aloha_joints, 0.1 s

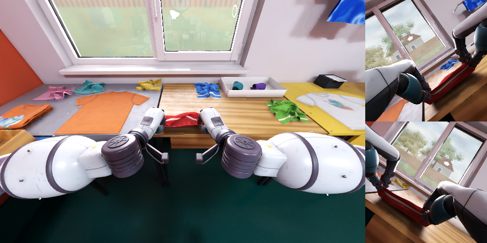R joints 101 55 -85 142 -7 -77 85, 662 -85 849, 62 11 -77, 76 13 63, 0, tips 22 48 155, 30 67 156, 6 62 155. L joints 94 55 -76 143 -6 -77 79, 662 92 849, 62 -9 -78, -77 13 -62, 0, tips 21 -47 155, 30 -62 155, 5 -61 155. Torso joints 266. Base. Head 0 42. Camera 266 0 1221, 74 0 -67, 0 -100 0
[1.634, 0.959, -1.321, 2.489, -0.097, -1.344, 1.382, 0.00, 0.021, -0.047, 0.155, 0.030, -0.062, 0.155, 0.005, -0.061, 0.155, 1.769, 0.965, -1.476, 2.485, -0.116, -1.341, 1.485, 0.00, 0.022, 0.048, 0.155, 0.030, 0.067, 0.156, 0.006, 0.062, 0.155, 0.266, 0.000, 0.000, 0.000, 0.001, 0.732]

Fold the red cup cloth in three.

[1.649, 0.957, -1.311, 2.491, -0.055, -1.353, 1.369, 0.00, 0.022, -0.060, 0.150, 0.029, -0.055, 0.152, 0.006, -0.057, 0.153, 1.783, 0.962, -1.464, 2.488, -0.072, -1.348, 1.473, 0.00, 0.022, 0.063, 0.150, 0.029, 0.056, 0.152, 0.006, 0.058, 0.153, 0.266, 0.000, 0.000, 0.000, 0.001, 0.732]
